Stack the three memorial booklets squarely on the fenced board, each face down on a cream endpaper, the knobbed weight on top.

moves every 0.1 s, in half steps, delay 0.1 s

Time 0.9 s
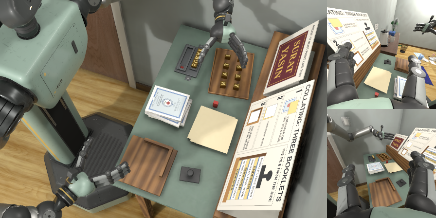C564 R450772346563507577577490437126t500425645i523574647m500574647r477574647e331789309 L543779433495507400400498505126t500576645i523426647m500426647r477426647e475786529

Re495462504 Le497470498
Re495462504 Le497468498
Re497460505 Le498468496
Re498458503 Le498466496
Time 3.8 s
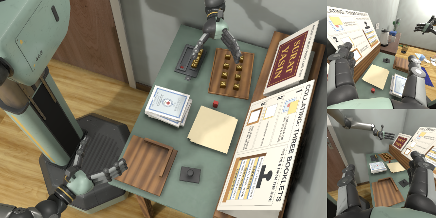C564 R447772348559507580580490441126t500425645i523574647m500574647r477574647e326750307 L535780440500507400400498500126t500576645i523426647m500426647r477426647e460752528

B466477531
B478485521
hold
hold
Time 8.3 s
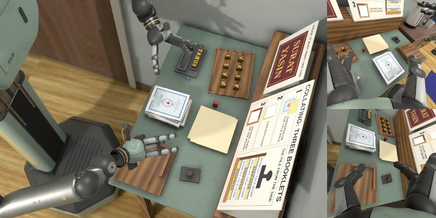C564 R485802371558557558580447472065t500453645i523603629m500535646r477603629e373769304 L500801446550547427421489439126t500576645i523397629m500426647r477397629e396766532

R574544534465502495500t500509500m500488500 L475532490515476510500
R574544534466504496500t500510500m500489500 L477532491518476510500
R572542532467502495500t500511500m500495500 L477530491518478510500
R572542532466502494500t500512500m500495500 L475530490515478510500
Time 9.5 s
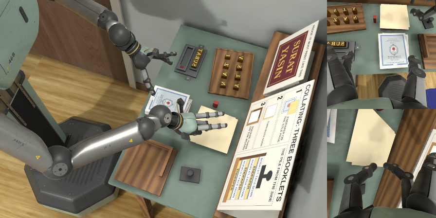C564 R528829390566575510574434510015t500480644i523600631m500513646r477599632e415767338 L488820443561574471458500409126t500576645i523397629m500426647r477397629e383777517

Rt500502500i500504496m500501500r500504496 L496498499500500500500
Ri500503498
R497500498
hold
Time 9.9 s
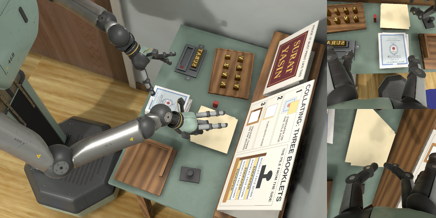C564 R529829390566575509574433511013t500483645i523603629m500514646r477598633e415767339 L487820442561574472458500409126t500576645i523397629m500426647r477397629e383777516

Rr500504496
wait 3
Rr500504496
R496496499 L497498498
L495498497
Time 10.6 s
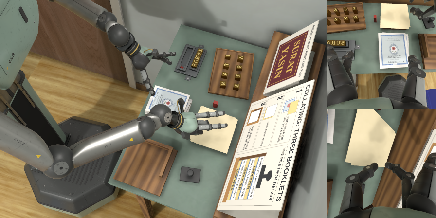C564 R529829390566575509574433511015t500483645i523602630m500516647r477598633e415767338 L487820442561574472458500409126t500576645i523397629m500426647r477397629e383777516

Rr500506494
hold
Rr500504496
Rr500504496
R509514501501500503500
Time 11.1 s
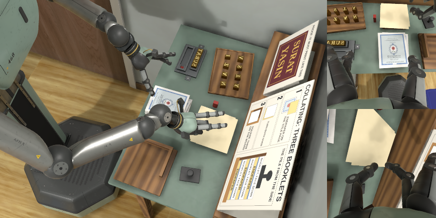C564 R528829390566575509574433511015t500483645i523602630m500516647r477599633e415767338 L487820442561574472458500409126t500576645i523397629m500426647r477397629e382777516

R525540505500500507500r500504496
R532552507499500509500
R529550508500500507500
R515538506499500504500
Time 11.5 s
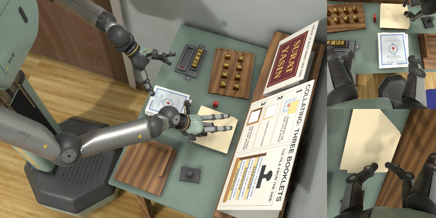C564 R534838391562578509577437511015t500483645i523602630m500516647r477598633e420764347 L487820442561574472458500409126t500576645i523397629m500426647r477397629e382777516

R502524501r500504496
R495512497
hold
Rt500497501
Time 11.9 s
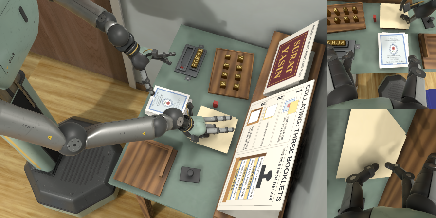C564 R536842391561579509578438511013t500485644i523602630m500516647r477598633e424762354 L487820442561574472458500409126t500576645i523397629m500426647r477397629e382777516

Rt500496501r500504496
Rt500495502
R494500491t500494502
R491500482
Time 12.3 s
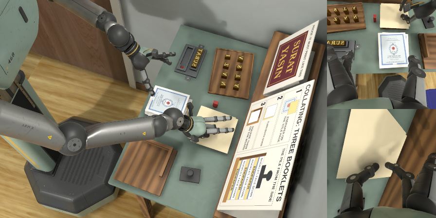C564 R536842391561579509578438511013t500485644i523602630m500516647r477598633e424761354 L487820442561574472458500409126t500576645i523397629m500426647r477397629e383777516

R490498476t500494502r500504496
R488498475t500493502
R484486482500502500500t500494502
R480466491499504497500t500494502e481510460
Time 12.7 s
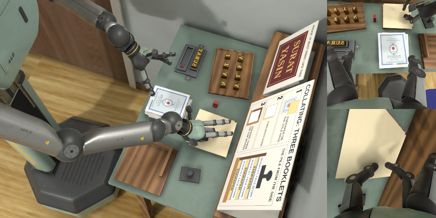C564 R534842387561579508578438511015t500483645i523602630m500516647r477597634e422763350 L487820442561574472458500409126t500576645i523397629m500426647r477397629e383777516

R462454496500510490500t500498501r500504496e462522445
R435458497499518484500t500502499
R416462496499524480500t500503499
R409458498500528478500t500503499
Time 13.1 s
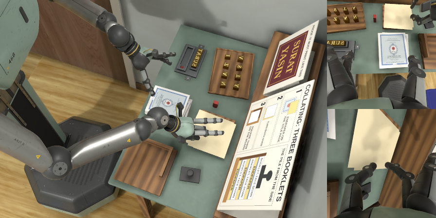C564 R524833386568573502573432504018t500480646i523602630m500516647r477597634e413768338 L487820442561574472458500409126t500576645i523397629m500426647r477397629e382777516

R427468501501522484500r500504497
R466488501
R493500500
R500498500r500504496
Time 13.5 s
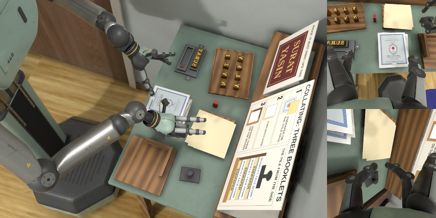C564 R512828386574567494567426494016t500482645i523602630m500516647r477599632e404771329 L487820442561574472458500409126t500576645i523397629m500426647r477397629e383777516

hold
Rr500504497
Rr500502498
Rr500503497
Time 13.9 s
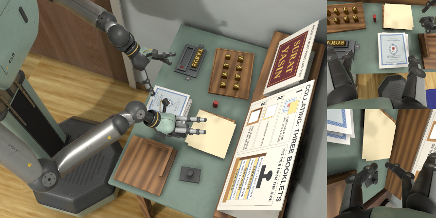C564 R512828386574567494567426494016t500482645i523602630m500516647r477601631e404771329 L487820442561574472458500409126t500576645i523397629m500426647r477397629e383777516

hold
hold
R489524505500502500500
R480550511500504500500
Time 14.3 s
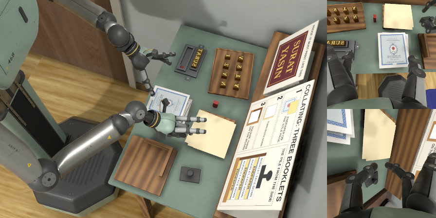C564 R512829386574567494567426494016t500482645i523602630m500516647r477603629e404771329 L487820442561574472458500409126t500576645i523397629m500426647r477397629e383777516

R479556513e503508521
R484548509499502497500e504504519
R492542504e504506519
R497538501
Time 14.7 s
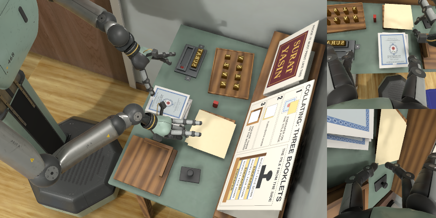C564 R509841388574567492566425493016t500482645i523602630m500516647r477603629e404773334 L487820442561574472458500409126t500576645i523397629m500426647r477397629e383777516

R505528496
R512516496502500501500
R519508494
R520498492
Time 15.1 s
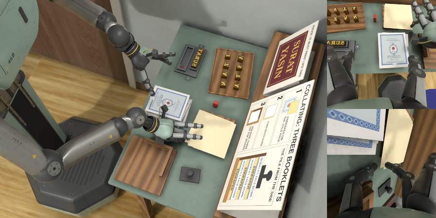C564 R511846388574567492566426493016t500482645i523602630m500516647r477603629e405774337 L487820442561574472458500409126t500576645i523397629m500426647r477397629e383777516

R512482496
R504470498498498499500t500502500m500498500
R497476498495492494500t500502499i500501499m500497499
R493488500492484490500t500505499i500498501m500493498r500495504
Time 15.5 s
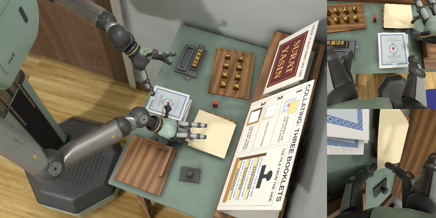C564 R514843387575566493566425494015t500482645i523602630m500515647r477603629e406773337 L487820442561574472458500409126t500576645i523397629m500426647r477397629e383777516

R493494500491480489500t500503500i500501499m500498500r500500501
R494494501491478489500t500504501m500497501r500501499
R496496499489478488500t500504500m500497501
R494494501491480489500t500505500m500496500e505486479
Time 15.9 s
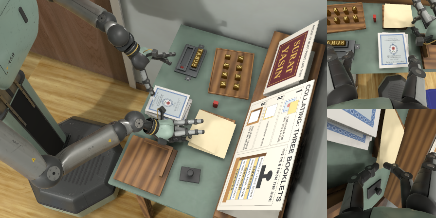C564 R513841388580560500559420510007t500486645i523600632m500511647r477602630e405772332 L487820442561574472458500409126t500576645i523397629m500426647r477397629e383777516

R497492501496486492500t500505500m500495500
R500488500t500505500m500495500
R502486501t500505500m500495500
R503482502t500505500m500494500
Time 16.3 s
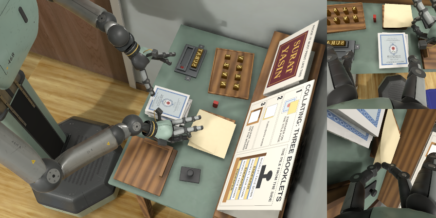C564 R513840388583556505554418517000t500491645i523601631m500507647r477602629e406770329 L487820442561574472458500409126t500576645i523397629m500426647r477397629e383777516

R512462508503502492500t500506499m500493499
R523440513507504486500t500504498m500495498
R526430515510506482500t500508497i500501499m500489495r500498502
R523432516507506483500t500510496i500497502m500487494r500495504e517492504
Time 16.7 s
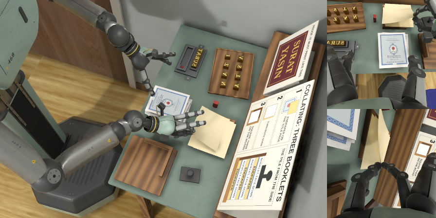C564 R517830390587550505549414513000t500491646i523601631m500506648r477602629e407769329 L487820442561574472458500409126t500576645i523397629m500426647r477397629e383777516

R513458509503502488500i500495504r500494505e515492503
R505484503t500509496i500495504r500494505
Ri500497502r500494505
Rr500493505
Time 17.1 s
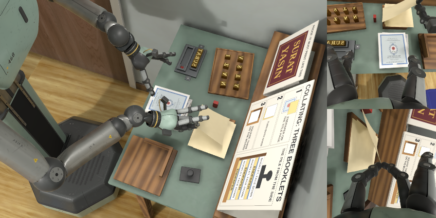C564 R520822392590544505543410509000t500492646i523593637m500506648r477596634e409767329 L487820442561574472458500409126t500576645i523397629m500426647r477397629e383777516

Rr500493504
Ri500502499r500493504
Rr500493504
hold
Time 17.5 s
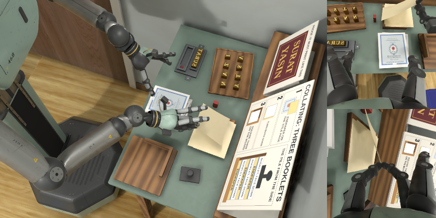C564 R520823392590544505543410510000t500492646i523590640m500506648r477588640e409768329 L487820442561574472458500409126t500576645i523397629m500426647r477397629e383777516

Rr500496503
hold
Rr500498501
R500492500r500499500
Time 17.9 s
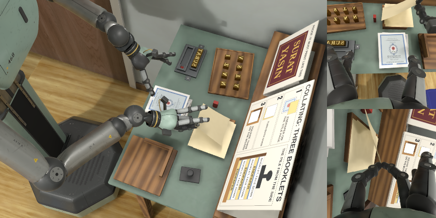C564 R520823392590544505543410510000t500492646i523591638m500506648r477583643e409768329 L487820442561574472458500409126t500576645i523397629m500426647r477397629e383777516

R514462507505502493500
R524428511509504487500
R507412505510504485500
R477416487508504488500e494484462
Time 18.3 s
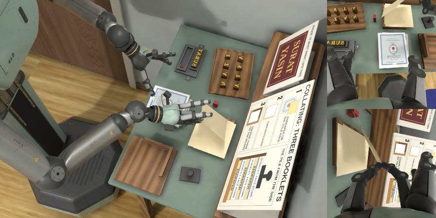C564 R523812394592538505538407505000t500492646i523591638m500506648r477582643e411767329 L487820442561574472458500409126t500576645i523397629m500426647r477397629e383777516

R447432471
R422452459
R407474451499498497500
R406490450499496497500e444488433
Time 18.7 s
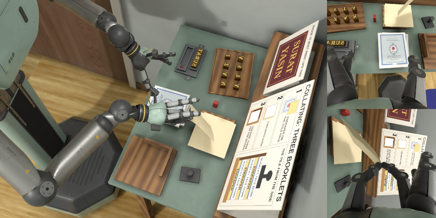C564 R510799387594535505535406502000t500492646i523592638m500506648r477582643e406764317 L487820442561574472458500409126t500576645i523397629m500426647r477397629e382777516

R401500450500496500500e439484434
R405502452500496500500e436484442
R403504451e431484445
R403504451498496499500e430480450
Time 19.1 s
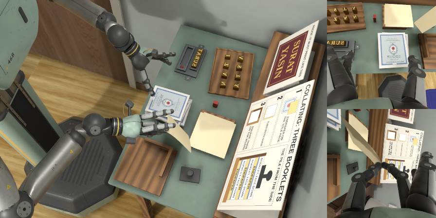C564 R489799376593535508534406503000t500492646i523592638m500506648r477582643e392760303 L487820442561574472458500409126t500576645i523397629m500426647r477397629e383777516

R405506452500496500500e429476452
R409512452501498498500e432474458
R416530457501498498500
R428550463
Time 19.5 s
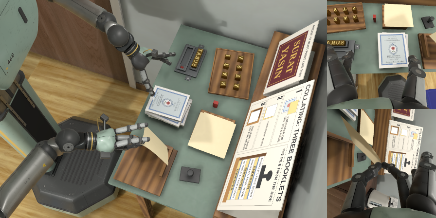C564 R469801365593534511534406503000t500492646i523592638m500506648r477582643e377755292 L487820442561574472458500409126t500576645i523397629m500426647r477397629e383778516

R442564468
R455570474499500502500
R463574480499500509500
R469572481499502516500e496502502 L499500497
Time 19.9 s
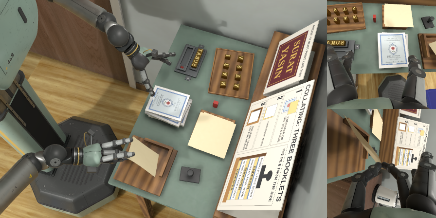C564 R457816358593536511535407504000t500492646i523592638m500506648r477582643e367754290 L487820442561574472458500409126t500576645i523397629m500426647r477397629e383777516

R477568484496504519500e504502501 L504510481501496503500
R482566488498504521500e507504505 L510524461502492504500
R488560492500502514500 L514528451504490505500
R494556498499500509500 L515528450503490507500e541520458
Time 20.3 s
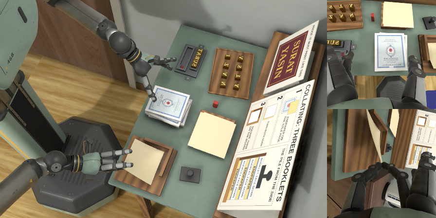C564 R453831354587548508548412504000t500492646i523592638m500506648r477582643e367755291 L489824436560576475461500408126t500576645i523397629m500426647r477397629e385780512

R496550502 L512526450501492506500e545518463
R497544501 L510524456502492504500
R498528503 L505514475
L500504493
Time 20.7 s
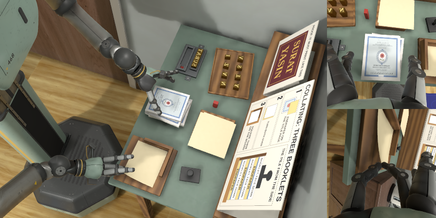C564 R453842354586550508550413505000t500492646i523592638m500506648r477582643e368760294 L492830426558579480467500405126t500576645i523397629m500426647r477397629e394784503

L498500503500500500500
L498498503
hold
hold
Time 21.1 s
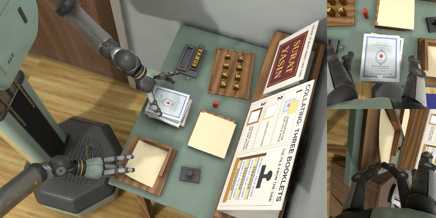C564 R453843354586550508550413505000t500492646i523592638m500506648r477582643e368760295 L492830426558579480468500405126t500576645i523397629m500426647r477397629e395784502

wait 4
L498500503
hold
L499498502
hold
L499502502
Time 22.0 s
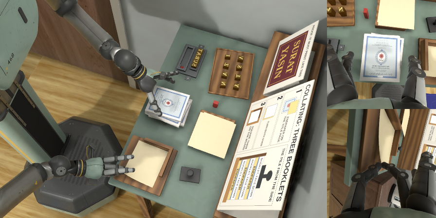C564 R453843354586550508550413505000t500492646i523592638m500506648r477582643e368760295 L492830426558579480468500405126t500576645i523397629m500426647r477397629e395784502

R502498501 L499520502
R503498499500498500500 L499538502
R504500498500496500500 L499540502
R502500497500496500500 L499534502
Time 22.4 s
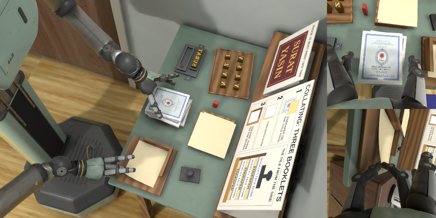C564 R453843354586550509550413505000t500492646i523592638m500506648r477582643e369760294 L492836426558579480468500405126t500576645i523397629m500426647r477397629e395784502

R502498497500496500500 L499526502
R504498498500496500500 L497518501
L497510501
hold
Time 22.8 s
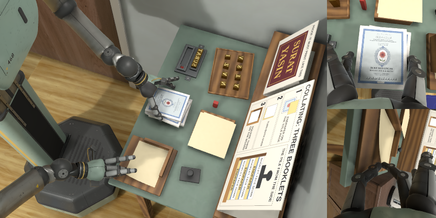C564 R454843353586550512550413507000t500492646i523592638m500506648r477582643e369759293 L492841426558579480468500405126t500576645i523397629m500426647r477397629e394785501

hold
Lt500498500m500502500
Rt500504498i500503498m500492496r500505497 L499498502t500495500m500505500
Rt500497499i500506495m500501498r500514491 Lt500492500m500508500
Rt500492499m500507498r500516489 Lt500495500m500504500
Rt500491499i500504497m500508498r500514490 Lm500504500
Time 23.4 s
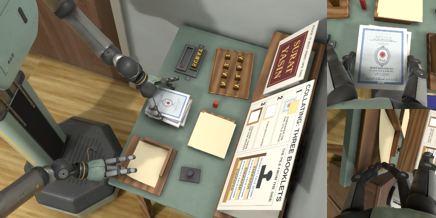C564 R454843353586550512550413507000t500492646i523594636m500507648r477588640e369759293 L492841426558579480467500405122t500571645i523397629m500432647r477397629e394785501

Rm500507500r500509493 Lt500498501m500506501
Rt500497500i500505496 Lt500489503i500503502m500519503r500503502
Ri500504496m500501500 Lt500480504i500506505m500530503r500506505
R496498499t500498500i500504496m500502500 Lt500478505i500506505m500533503r500506505
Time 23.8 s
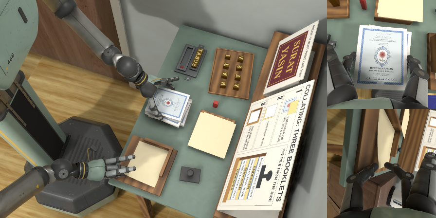C564 R454843353586550512550413507013t500484645i523597634m500514646r477602629e369759293 L492841426558579480468500405117t500570645i523398630m500435647r477398630e394785501

R486494495t500497500i500504496m500503500 Lt500476504i500506505m500534502r500506505
R474492492t500497500i500507494 Li500506505r500506505
R469490489 Lt500477503i500507505r500507505
R471490490i500504496m500501500 Li500507505r500507505
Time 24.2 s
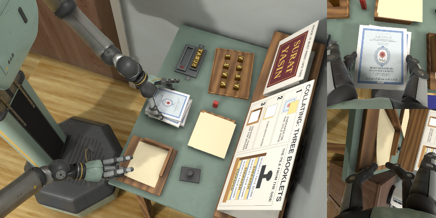C564 R452842352586550512550414507018t500482645i523599633m500517646r477603629e367757292 L492841426558579480467500405115t500568646i523405636m500436647r477405636e394785501

R482494495
Li500504502r500504502
hold
hold
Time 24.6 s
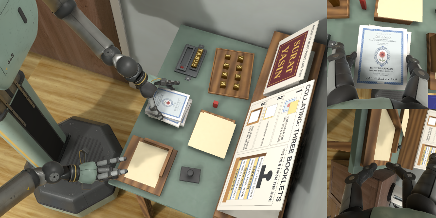C564 R448841350586550512550414507019t500481645i523602629m500518646r477603629e365756290 L492841426558579480468500405115t500568645i523413641m500436647r477413641e394785501

Li500504502r500504502
Li500505503m500535501r500505503
hold
hold
R499478502 L499490502
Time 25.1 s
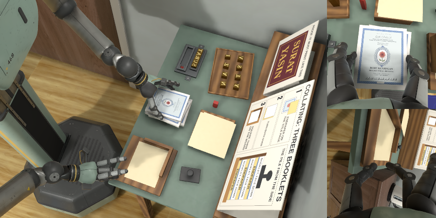C564 R448841350586550512550413507019t500481645i523602629m500518646r477603629e365756291 L492841426558579480468500405115t500568645i523418644m500436647r477418644e394785501

R499458502e500476483 L499482502e505498506
R502452504501494498500 L499470502e507496507
R503456507501488498500t500498500m500502500 L497462501
R503458509501486498500t500495500m500505500 L495452497496508499500
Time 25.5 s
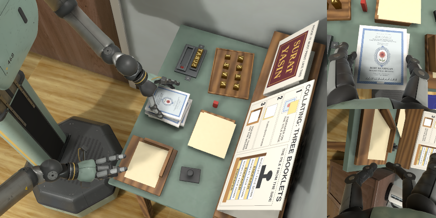C564 R448834351586550513549413507019t500481645i523602629m500518646r477603629e365752287 L492838426558579480467500405115t500568645i523419644m500436647r477419644e395784502

R505460511504486498500t500491500m500508500 L491450492492516497500
R506462509513488499500t500489500m500511500 L488450489489518495500
R508464510521490502500t500488500m500512500 L486450488490524493500e483498508
R508466513528492505500t500488500m500512500 L487452487497540486500e503492524
